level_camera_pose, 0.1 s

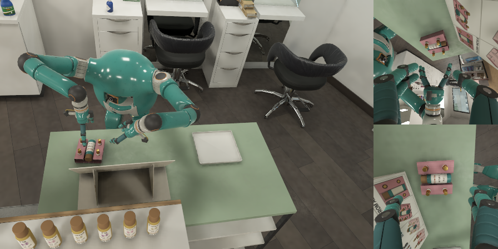R -331 1099 924, 6 100 -2, -6 2 100, 126, tips 0 -75 145, 12 74 146, -12 74 147. L -174 1022 859, -66 70 26, -37 0 -93, 68, tips 0 43 146, 12 -42 147, -12 -42 146. Base. Camera 1265, 10 73 68, 99 -13 0
R417775481506600498494502600126t500500500i500500500m500500500 L457755465434570526463500407068t500500500i500500500m500500500 B500500500

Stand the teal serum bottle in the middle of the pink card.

done
